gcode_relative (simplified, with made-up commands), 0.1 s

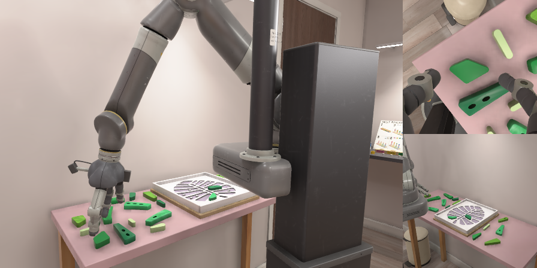R 243 480 924, 7 16 -99, 94 -33 1, 82, tips 0 -53 176, 30 125 157, 0 51 178, -30 124 158. Base. Camera -535 515 1259, 91 -41 -12, -41 -91 1

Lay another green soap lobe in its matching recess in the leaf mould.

G91 G1 X-0.1 Y0.4 Z-9.2 A0.0 B0.0 C0.0 S81.9
